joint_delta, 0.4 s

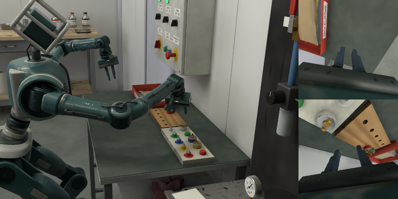R joints 78 26 -61 62 84 -74 -26, 657 -115 92, 31 47 -83, -84 54 0, 46. L joints 118 76 -100 119 -84 93 -46, 402 333 143, 21 1 -98, -98 0 -21, 20. Torso joints 246. Base. Camera 138 -1499 679, 24 91 -34, 97 -25 1

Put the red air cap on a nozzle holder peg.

R508400483460455526558500 B500500500
